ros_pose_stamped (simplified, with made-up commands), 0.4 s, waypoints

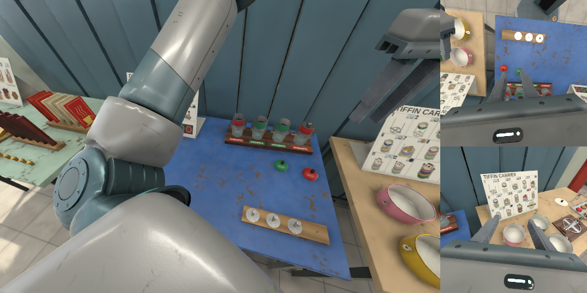R 638 -273 290, 87 -5 -50, -6 -100 -1, 79. L 511 5 406, 1 0 -100, -69 72 -1, 34. Base. Head 44 49. Camera 111 53 599, 47 46 -75, 70 -72 0
right_pose: {position: {x: 0.6379, y: -0.2728, z: 0.2905}, orientation: {x: 0.865, y: -0.026, z: 0.502, w: 0.012}}
right_gripper: {position: 0.0793}
left_pose: {position: {x: 0.5112, y: 0.0052, z: 0.4059}, orientation: {x: -0.374, y: 0.927, z: -0.001, w: 0.007}}
left_gripper: {position: 0.0344}
base: {forward: 0.0000, left: 0.0000, turn_left: 0.000}
head: {pan: 0.773, tilt: 0.851}

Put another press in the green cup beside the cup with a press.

right_pose: {position: {x: 0.6336, y: -0.2917, z: 0.2782}, orientation: {x: 0.866, y: -0.035, z: 0.499, w: 0.020}}
left_pose: {position: {x: 0.4004, y: -0.0431, z: 0.3601}, orientation: {x: -0.558, y: 0.830, z: -0.001, w: 0.000}}
